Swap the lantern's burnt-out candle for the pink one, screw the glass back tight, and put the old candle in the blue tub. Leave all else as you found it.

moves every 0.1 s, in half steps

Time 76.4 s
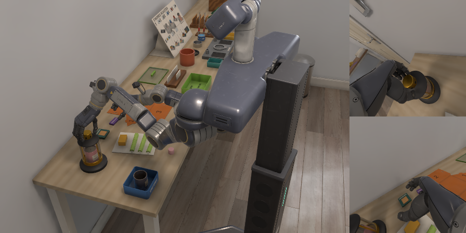C535 R423733581428561466457500590072t514503624i524590626m506591626r490540566l479539560e543730558 L398728536500600500580500560047t516484624i521423626m504422626r488422622l472420609e479704506

L502498499500412500500t499495500i500505500m500506499r500506500l500505500
L502496499500428500500t500495500i500505500
L502496496500454500500t500496500i499501500m500505500r500506499l500505500
L503498498500482500500t500496500m500499500r500505500l500505500
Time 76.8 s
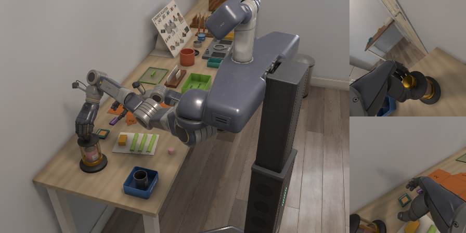C535 R423733581428561466457500590072t514503624i524590626m506591626r490540566l479539560e543730558 L398728536500600500538500593037t515479624i521426626m504428625r488428622l472425609e469686511

Lr500503500
L503498498t500496500
Lt501491499i500507499m501503500r500501500l501502500
Lt502475492i500516496m501508498
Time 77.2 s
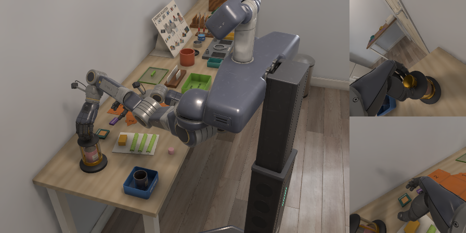C535 R423733581428561466457500590072t514503624i524590626m506591626r490540566l479539560e543730558 L398728536500600500536500593035t515476624i521426626m504427625r488431622l472429609e469686511

L502500496500518500500t504461483i500524493m501512496
L502498496500544500500t505460482i499524493m500512496
L501498497500568500500t505460481i499526492m500513496r500502500l500502500
L501500497500586500500t505461482
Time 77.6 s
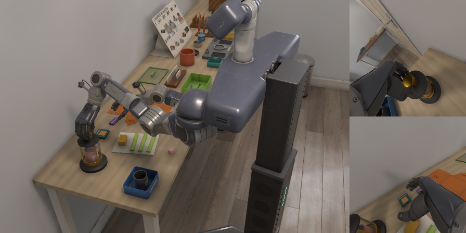C535 R423733581428561466457500590072t514503624i524590626m506591626r490540566l479539560e543730558 L399728536500600500562500578031t515473624i521426625m504429625r488433622l473431609e475697509

L501500497500596500500i499527492
L499500498500604500500
L500500500502610499500
L500500500500610500500
